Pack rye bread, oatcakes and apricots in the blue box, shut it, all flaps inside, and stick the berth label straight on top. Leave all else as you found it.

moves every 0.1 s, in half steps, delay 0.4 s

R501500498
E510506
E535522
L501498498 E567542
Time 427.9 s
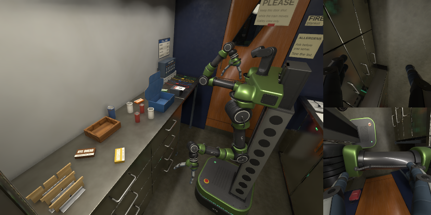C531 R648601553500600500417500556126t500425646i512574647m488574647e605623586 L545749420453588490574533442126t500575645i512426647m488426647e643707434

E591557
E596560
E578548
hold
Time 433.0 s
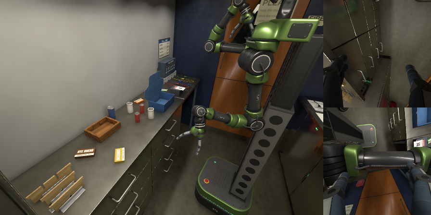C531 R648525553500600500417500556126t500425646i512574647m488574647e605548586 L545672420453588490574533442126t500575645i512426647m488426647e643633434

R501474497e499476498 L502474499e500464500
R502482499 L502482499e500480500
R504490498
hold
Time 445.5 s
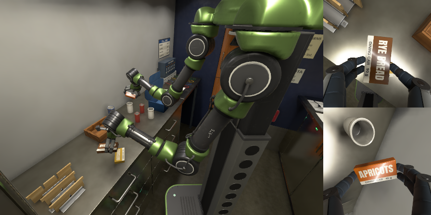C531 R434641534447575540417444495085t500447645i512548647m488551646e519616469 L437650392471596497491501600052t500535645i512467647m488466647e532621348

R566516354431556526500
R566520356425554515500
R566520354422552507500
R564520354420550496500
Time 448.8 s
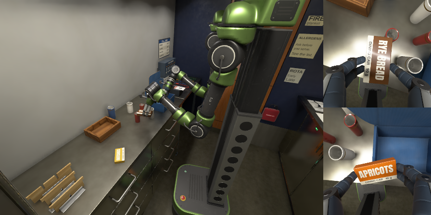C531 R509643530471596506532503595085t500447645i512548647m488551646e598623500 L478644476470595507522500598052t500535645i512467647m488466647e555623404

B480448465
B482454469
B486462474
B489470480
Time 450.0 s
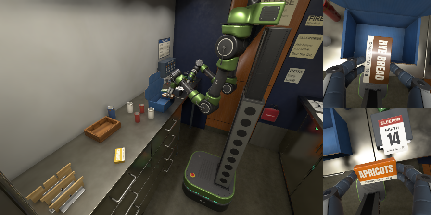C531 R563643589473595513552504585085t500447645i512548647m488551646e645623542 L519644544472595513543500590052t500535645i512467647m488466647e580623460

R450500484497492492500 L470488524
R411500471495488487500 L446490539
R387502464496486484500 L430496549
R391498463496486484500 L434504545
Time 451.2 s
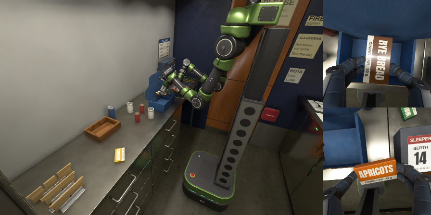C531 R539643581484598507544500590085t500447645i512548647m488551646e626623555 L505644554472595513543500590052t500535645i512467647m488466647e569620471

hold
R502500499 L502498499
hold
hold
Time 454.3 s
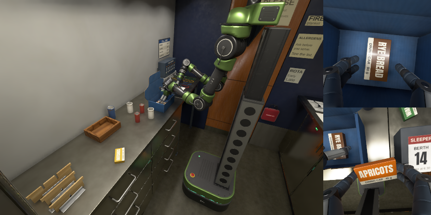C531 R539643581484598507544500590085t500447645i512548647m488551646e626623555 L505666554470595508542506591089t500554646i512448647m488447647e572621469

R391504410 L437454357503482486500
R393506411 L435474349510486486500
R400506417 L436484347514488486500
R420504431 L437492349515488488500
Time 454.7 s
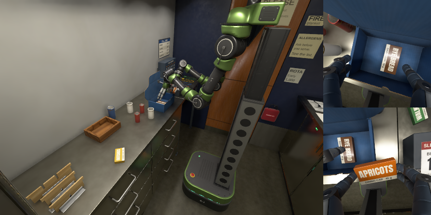C531 R529644574484599507544500590085t500447645i512548647m488551646e621622556 L501648543469595494529516595117t500567646i512434647m488433647e570620471

R441502449 L438496348514486491500
R468500469 L439500350512484491500
L439502350510482492500
L439506350509482495500
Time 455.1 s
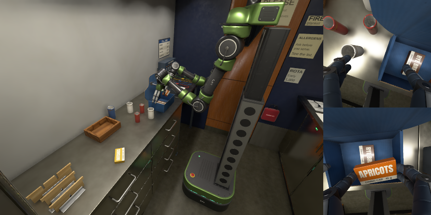C531 R511645559485599508544500590085t500447645i512548647m488551646e609619555 L490643518477597497522508597117t500567646i512434647m488433647e568621463

L441510349507482495500
L443514348507482495500
L443518348505482496500
L444522350502484495500
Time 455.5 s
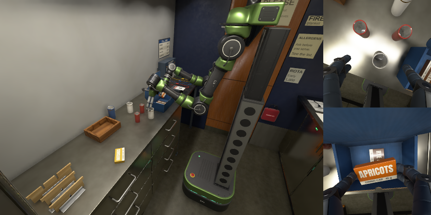C531 R505646554484598508544500590085t500447645i512548647m488551646e603617554 L479643493482598503513499599117t500567646i512434647m488433647e565621456

L444526350501484496500
L444528352499486496500
L444530352497486497500
L445532354497488497500
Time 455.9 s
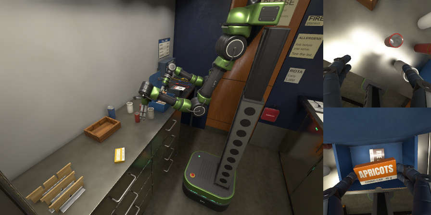C531 R505646554484598507544500590085t500447645i512548647m488551646e603617554 L469646468485599506503495600117t500567646i512434647m488433647e560619450

R503498501 L445534354497488497500
L445534354495488498500
L446534356494486500500
L448532357492484501500
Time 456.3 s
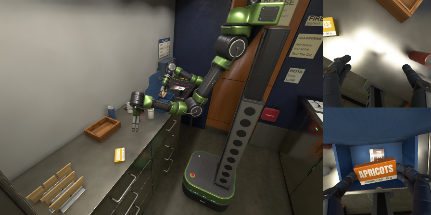C531 R504646554484598507544500590085t500447645i512548647m488551646e603617554 L459651443487599505494495600117t500567646i512434647m488433647e551616442

L453528364492482503500
L463522386493482505500
L473514414493486505500
L486508450495490504500
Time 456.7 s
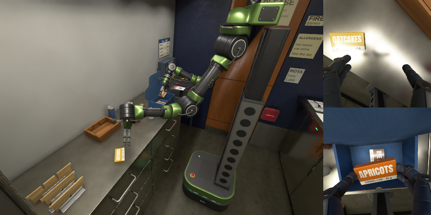C531 R504646554484598507544500590085t500447645i512548647m488551646e603617554 L449658419489599502487497599117t500567646i512434647m488433647e540609432

hold
hold
hold
L503496501
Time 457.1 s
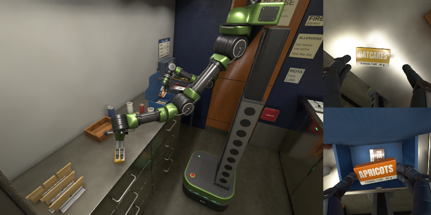C531 R504646554484598507544500590085t500447645i512548647m488551646e603617554 L443662400487599498478499598117t500567646i512434647m488433647e532600423

hold
hold
hold
L503494503
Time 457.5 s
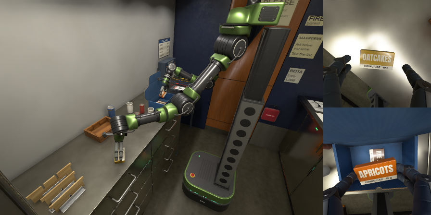C531 R504646554484598507544500590085t500447645i512548647m488551646e603617554 L442662398487599496477500597117t500567646i512434647m488433647e531599421

R503498503
hold
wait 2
R503522501 L505520502
R502548499 L505540502t500496500i500503500m500503500
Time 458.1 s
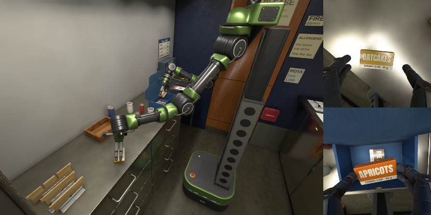C531 R504646554484598507544500590085t500447645i512548647m488551646e603617554 L442662398487599496477500597117t500567646i512434647m488433647e531599422

R502580499 L505556502t500495500i500504500m500504500
R502592499 L503554501
R503588501 L503536501t500496500i500503500m500504500
R503570501t500509501i500493500m500492501 L503518501t500496500i500503500m500504500
R503542501t500503500i500498500m500497500 Lt500496500i500503500
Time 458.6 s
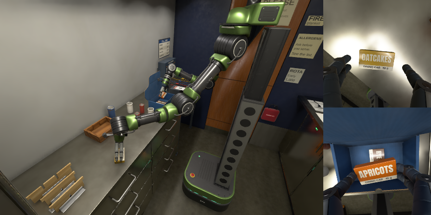C531 R504649554484598507544500590085t500447645i512548647m488551646e604618554 L443664398487599496477500597116t500567646i512434647m488434647e531599422

Rt500499500i500501500m500501500 Lt500496500i500503500m500504500
Rt500498500i500502500m500502500 Lt500496500i500503500m500504500
R504502501t500497500i500503500m500503500 Lt500496500i500504500
Rt500496500i500504500m500504500 Lt500501500m500499500
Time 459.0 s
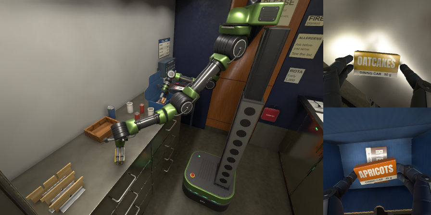C531 R504663554484599507544500590085t500447645i512548647m488551646e606619554 L442672398487599497477500597105t500561646i512439647m488439647e530598421

Rt500495500i500508500m500505500 Lt500499500i500499500m500499500
Rt500497500i500506500 Lt500495500i500501500m500503500
Rm500502500 Lt500490501i500505501m500507501
Lt500489501i500508501m500509501
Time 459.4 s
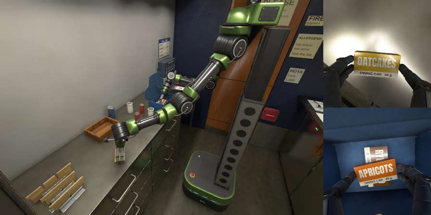C531 R504666554484598507544500590090t500445645i512550647m488553646e606619554 L443672399487599496477500597098t500557646i512442647m488442647e530598421

Ri500501500
Lt500490501i500509501m500509501
Lt500490500
hold
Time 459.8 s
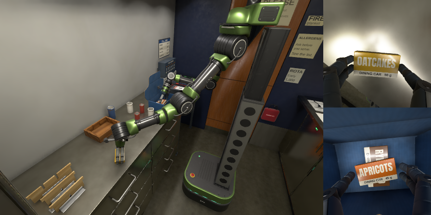C531 R504666554484598507544500590100t500441645i512557647m488558646e607619554 L443672399487599496477500597095t500555646i512442647m488443647e530598421

hold
R505472507505490509500t500510500i500492500m500491500 L509480520501506497500
R505442515512480517500t500513500i500488500m500487500 L516462543504510494500
R513406536519466529500t500513500i500488500m500487500 L528442577505516490500
R523388558522458537500t500513500i500488500m500487500 L540430605506516487500
R540402594517456541500t500513500i500488500m500487500 L550430626505518490500
R555432623511458543500t500512500i500488500m500488500 L557434639505516492500
R565468644501464544500t500512500i500488500m500488500 L559444645505516496500
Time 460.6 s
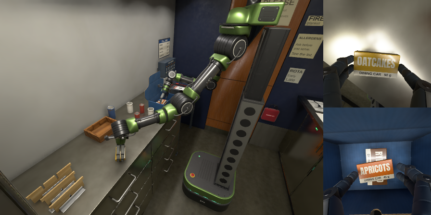C531 R504661555478597510538499593082t500450645i512549647m488549646e608619554 L444669402489599498480500598094t500554645i512443647m488443647e531599422

R565494655496468546500t500507500i500492500m500494500 L560450646508514497500
R550510661496468546500i500497500 L561456646506514500500
R530520664497468546500t500502500i500497500m500497500 L562460648509514501500
R505526660500466542500t500502500m500498500 L562462648507514502500
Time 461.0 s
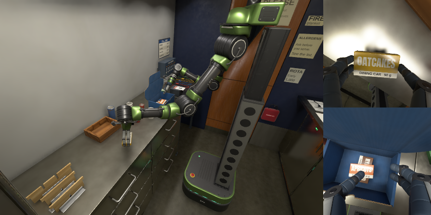C531 R510646571454588510514496599054t500465645i512536647m488535646e615621556 L451658423494600501489498599094t500554645i512443647m488443647e537607431

R489532653503466537500t500506499i500495499m500496499 L563464650506514500500
R484532627505472530500t500501500i500499500m500499500 L564464647504514501500
R488526596506480521500t500504499i500496499m500496499 L565466649504514501500
R494516555505488513500t500499501i500499501m500499501 L566468646503514501500
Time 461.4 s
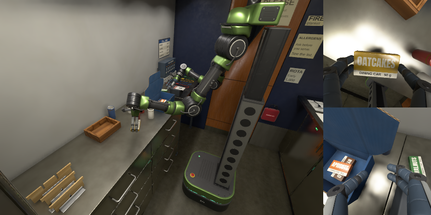C531 R517647597432573497496501600042t500470645i512530647m488529646e621622561 L461651447494600505497495600094t500554645i512443647m488443647e547614441

Rt500503500i500498500m500498500 L566472646501516502500
Rt500499501m500500501 L566478646499516503500
R500498500500500500500 L563482650495516504500
L563488651493516505500
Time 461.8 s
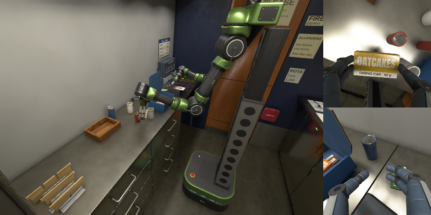C531 R514652617421560486480497598036t500474645i512527646m488526646e613617576 L471645472494600508506493600094t500554645i512443647m488443647e555618449

R500498500 L562492654490518508500
L564500653491518512500
L565504651492520513500
L565512649495522515500
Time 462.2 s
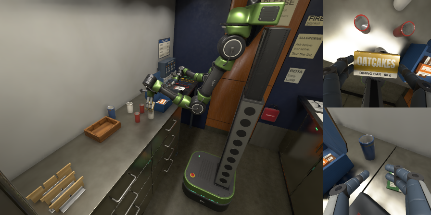C531 R514652619421559485479496598035t500474646i512526647m488526647e611615579 L482642497493600506515495599094t500554645i512443647m488443647e561620456

L564520647496522512500
L560532642502524510500
L554542631504524505500
L543544606509522501500
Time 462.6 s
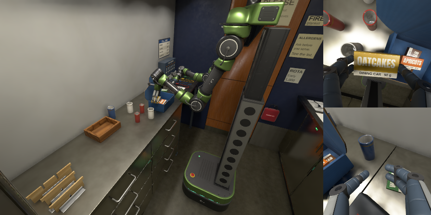C531 R514652620421559485479496598035t500473646i512526646m488526647e611615579 L492642523487599501525502597094t500554645i512443647m488443647e563620464

L531538578509516497500
L518526543509510497500
hold
hold
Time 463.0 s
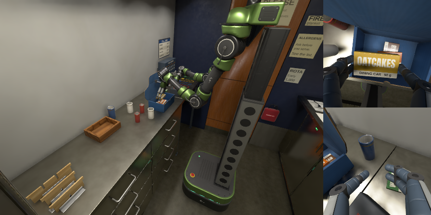C531 R514652620421559485479496598035t500473646i512526646m488526647e611615579 L502647547482598503538505592094t500554645i512443647m488443647e565618471

hold
hold
hold
hold
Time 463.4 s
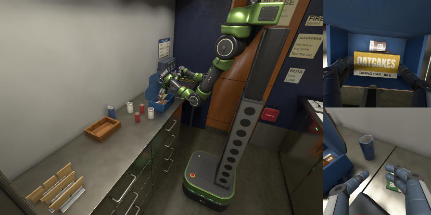C531 R514652620421559485479496598035t500473646i512526646m488526647e611615579 L505652555484598507543500590094t500554645i512443647m488443647e565618474

hold
R500498494 L501500496
hold
hold
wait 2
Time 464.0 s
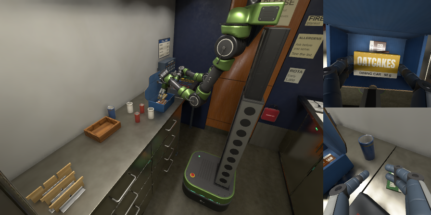C531 R514652620421559485479496598035t500473646i512526646m488526647e611615579 L504652555484598508543500590094t500554645i512443647m488443647e565618474

R501494497 L501494497
R501484497e497484503 L501484497e497484503
R501466497e497468503 L499466498e497468503
R501448497e497452503 L499448498e497452503
R501434497e497446503 L501436497e495444504
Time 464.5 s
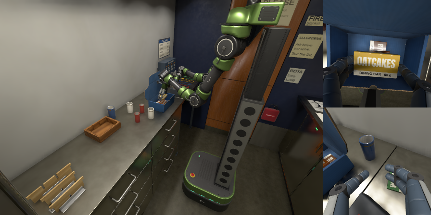C531 R514652619421559485479496598035t500473646i512526646m488526647e611615579 L504652554484598508543500590094t500554645i512443647m488443647e565618474

R501432497e497444503 L503434497e495444504
R501438497e497444503 L501438497e497444503
R501446497e497444503 L501444497e497444503
R501446497e497444503 L501446497e497444503
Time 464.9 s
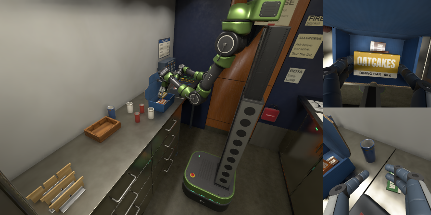C531 R514647619421559485479496598035t500473646i512526646m488526647e611612579 L504646554484598508543500590094t500554645i512443647m488443647e565614474

R501446497e499444503 L501446497e499444503
R501444497e499444503 L501446497e499444503
R503446497e499444503 L501444497e499444503
R501452497e497444503 L501452497e498444501
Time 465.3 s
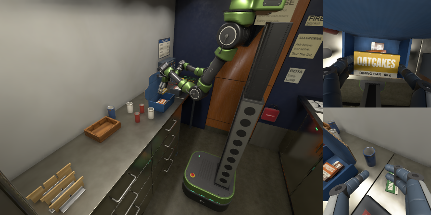C531 R514637619421559485479496598035t500473646i512526647m488526647e611603579 L504636554484598508543500590094t500554645i512443647m488443647e564605474

R501466497e497452503 L501464497e500454500
hold
R501492497
L501498497
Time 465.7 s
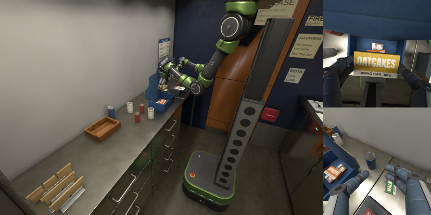C531 R514628619421559485479496598035t500473646i512526646m488526647e611593579 L504627554484598508543500590094t500554645i512443647m488443647e564596474

hold
hold
L501526496
L501560496
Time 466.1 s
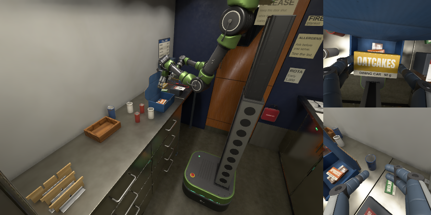C531 R514625619421559485479496598035t500473646i512526646m488526647e611588579 L504624554484598508543500590094t500554645i512443647m488443647e565590474

L500606494
L501632496
L500644494
L500638494
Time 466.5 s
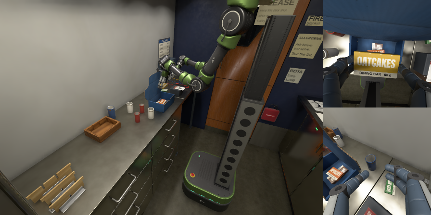C531 R514625619421559485479496598035t500473646i512526646m488526647e611588579 L504626554484598508543500590094t500554645i512443647m488443647e565590474

L502614493
L502584495t500493501i500506501m500507501
L503548497t500498500i500502500m500502500
L501522497t500501500i500499500m500499500
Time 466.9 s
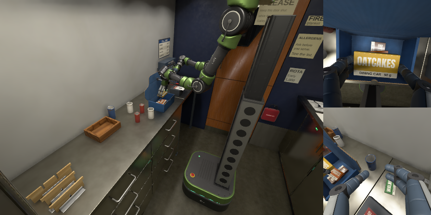C531 R514625619421559485479496598035t500473646i512526646m488526647e611588579 L504648554484598508543500590094t500554645i512443647m488443647e566591472

L501506497500500500500t500502500i500498500m500498500
Lt500503500i500497500m500497500
Lt500504500i500496500m500496500
Lt500509500i500494500m500494500
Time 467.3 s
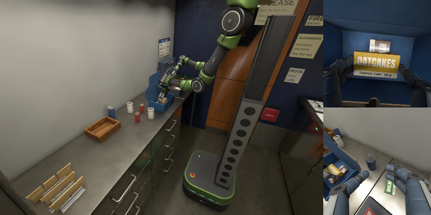C531 R514625619421559485479496598035t500473646i512526646m488526647e611588579 L504662554484598508543500590096t500555645i512442647m488442647e565590473

Lt500507500i500497500m500497500
hold
hold
hold
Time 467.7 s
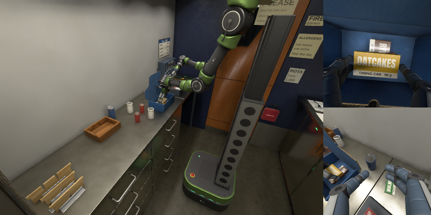C531 R514625619421559485479496598035t500473646i512526646m488526647e611588579 L504662554484598508543500590103t500559645i512438647m488439647e565590473

hold
R491512480499496496500 L499476496503508508500t500491500i500507499m500507499
R481528460496490495500 L493450492507518514500t500488500i500511499m500511499
R472538446495486493500 L483416476515532524500t500488500i500511500m500511500
R474536446496486495500 L471400455522540530500t500488500i500512500m500512500
R481524460 L455406423528542530500t500488500i500513500m500513500
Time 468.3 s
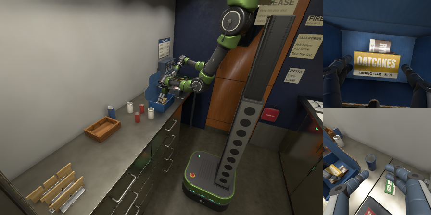C531 R514625619421559485479496598035t500473646i512526646m488526647e611588579 L504662554484598508543500590111t500565645i512436647m488436647e565590473

R492512477499496498500 L443424395532540529500t500488500i500512500m500512500
L433448375533536526500t500488500i500512500m500512500
L427462369535534526500t500488500i500512500m500512500
L416470375535536526500t500488500i500512500m500512500
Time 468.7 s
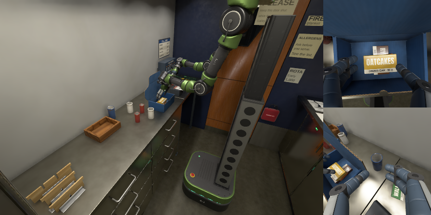C531 R509631612424561478472499596035t500473646i512526646m488526647e608587579 L500649550473594520559500581082t500550645i512451647m488451647e569592468

L404470388535538526500t500496500i500503500m500503500
L391466410533542526500t500496499i500503499m500503499
L386466431530542525500t500497500i500503500m500503500
L399468456525536523500t500496500i500505500m500505500
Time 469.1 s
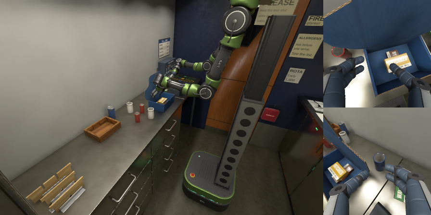C531 R509632610425562477471500596035t500473646i512526646m488526647e607586579 L489640531467584544575495566053t500535646i512465647m488465647e573595458

L422472473518528519500
L455482487510516511500i500501500m500501500
Lt500494499i500504500m500503500
L497496499501502502500t500498500i500501500m500501500
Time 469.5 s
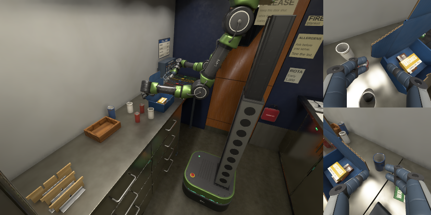C531 R509632610425562477471500596035t500473646i512526646m488526647e607586579 L471635517469568566589496546042t500529645i512470646m488470646e561592456

Lt500495499i500504499m500504499
Lt500503500i500500501m500501500
L502498499i500499500
Lt500503501m500499501
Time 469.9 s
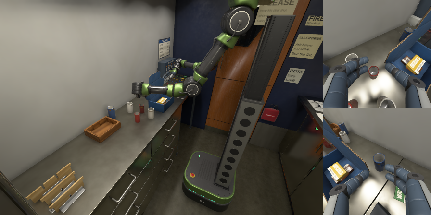C531 R509632610425562477471500596035t500473646i512526646m488526647e607586579 L463632514471561574593499537035t500525645i512474646m488473646e548587455

R500498494500498500500 L505498502
R491498476500494500500 L515500522500506500500
R480498452500490500500t500505500i500496500m500495500 L523500547500510500500t500496500i500504500m500504500
R470498436500486500500t500512500i500488500m500487500 L529498562500514500500t500488500i500512500m500512500
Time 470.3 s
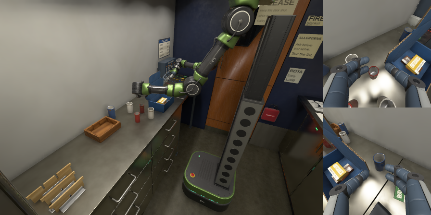C531 R509632610425562477471500596035t500473646i512526646m488526647e607586579 L463632515471562573593500537035t500526645i512474647m488475646e548587456

R470498436500486500500t500506500i500495500m500494500 L530498564500514500500t500495500i500505500m500505500
R479498454t500506500i500495500m500494500 L523498545t500495500i500505500m500506500
Rt500506500i500495500m500494500 L513498523500506500500t500494500i500505500m500506500
R498498490500498500500 Lt500494500
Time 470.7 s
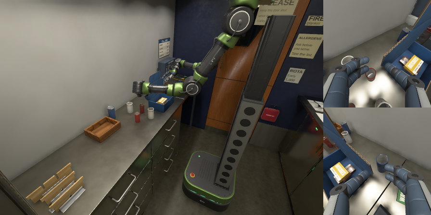C531 R507632605426562475468500595031t500476646i512524647m488524647e606586578 L465632519474562574594500534032t500525646i512475646m488476647e548587457

R503498497t500506500i500495500m500494500 Lt500494500i500505500m500506500
Rt500500499i500495500m500498499 Lt500494500i500505500m500502500
Ri500495500 Lt500499500i500505500m500501499
Ri500495500m500499499 L502498499i500505500
